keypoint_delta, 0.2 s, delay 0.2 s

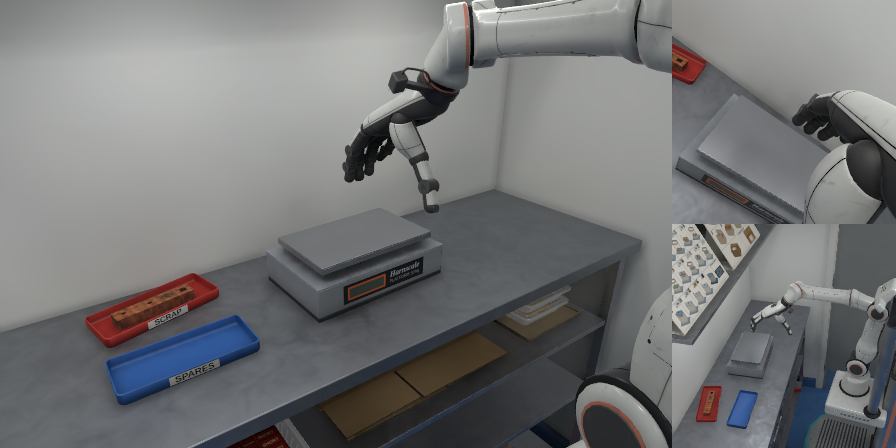R 82 299 810, -2 100 -3, -57 1 82, 136, tips 19 -36 163, 30 169 163, 6 169 164, -18 170 159, -40 164 133. Base. Camera 531, -1 40 92, 100 3 0

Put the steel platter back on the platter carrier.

done
